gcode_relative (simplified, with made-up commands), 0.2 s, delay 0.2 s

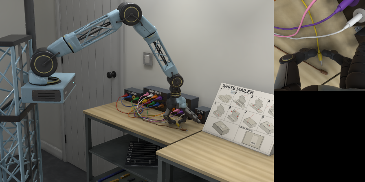R 774 223 13, 9 12 -99, 99 5 10, 13, tips 0 -19 158, 30 123 159, 0 17 160, -30 124 158. Base. Camera 548 -1797 757, -1 97 -26, 100 1 1

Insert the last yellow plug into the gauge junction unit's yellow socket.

G91 G1 X-0.3 Y0.1 Z0.3 A0.8 B0.2 C-0.1 S1.2
M100 (index) 0.0 -1.2 1.0
M100 (middle) 0.0 -1.7 0.1
